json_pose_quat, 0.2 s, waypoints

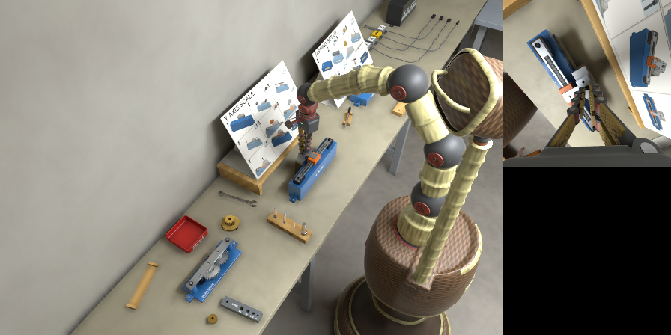R 545 -114 139, 1 0 -100, 85 -52 1, 7. Base. Camera 13 1050 1472, 38 -54 -75, -86 -51 -7
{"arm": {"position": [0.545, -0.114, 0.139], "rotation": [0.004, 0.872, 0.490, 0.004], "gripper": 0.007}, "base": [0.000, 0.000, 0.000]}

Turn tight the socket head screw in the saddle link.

{"arm": {"position": [0.543, -0.111, 0.138], "rotation": [0.005, 0.970, 0.242, 0.004], "gripper": 0.000}}
